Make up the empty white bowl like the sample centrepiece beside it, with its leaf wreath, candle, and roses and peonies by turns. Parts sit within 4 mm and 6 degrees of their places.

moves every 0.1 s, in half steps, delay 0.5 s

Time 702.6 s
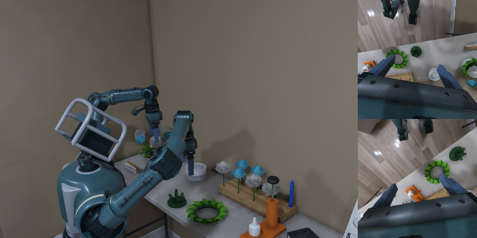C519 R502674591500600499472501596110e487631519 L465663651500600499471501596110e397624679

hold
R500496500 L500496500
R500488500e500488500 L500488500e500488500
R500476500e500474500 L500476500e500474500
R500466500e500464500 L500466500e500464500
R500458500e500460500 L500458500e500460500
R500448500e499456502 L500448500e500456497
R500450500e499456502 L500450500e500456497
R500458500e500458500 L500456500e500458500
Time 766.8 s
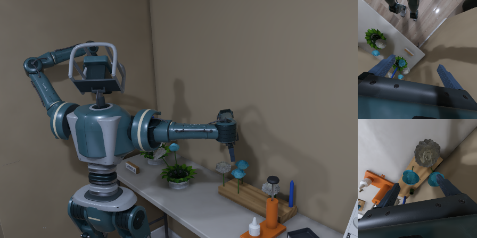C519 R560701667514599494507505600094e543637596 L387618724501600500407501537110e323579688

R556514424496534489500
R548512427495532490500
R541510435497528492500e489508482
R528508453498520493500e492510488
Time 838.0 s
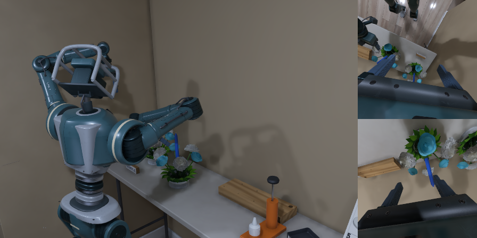C519 R473681680554571545437499577080e510620627 L405618707501600500421501562110e333578691

done
